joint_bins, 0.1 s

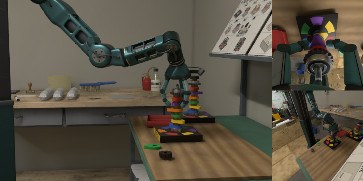R joints 42 38 70 39 -95 113, 518 -298 1030, 0 0 -100, -84 -55 0, 50, tips 0 -34 152, 29 17 153, -28 16 152. Torso joints 823. Base. Camera -276 -1417 1250, 48 87 -13, 88 -48 0

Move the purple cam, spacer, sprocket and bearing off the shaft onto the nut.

128 128 128 128 128 128 93 128 128 128 127 128 128 129 127 128 128 128 128 128
